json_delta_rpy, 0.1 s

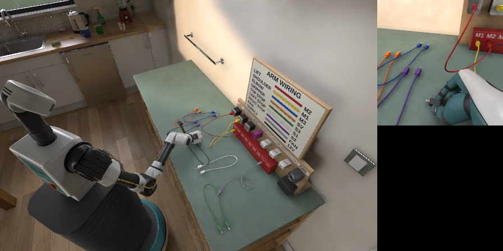R 596 -295 18, 39 43 -81, 74 -68 0, 1, tips 16 34 124, 16 56 126, 6 44 67, -10 40 59, -21 41 54. Base. Camera -176 -718 1039, 60 35 -72, 45 -89 -6

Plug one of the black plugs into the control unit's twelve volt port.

{"arm": {"position": {"x": -1.8, "y": -1.8, "z": 14.2}, "rotation": {"roll": -0.1, "pitch": -0.4, "yaw": -0.8}, "grip": 0.00, "thumb": {"thumb_x": -0.7, "thumb_y": -6.9, "thumb_z": 3.5}, "index": {"index_x": -1.4, "index_y": 6.1, "index_z": 4.0}, "middle": {"middle_x": 0.0, "middle_y": 0.1, "middle_z": -1.8}}}
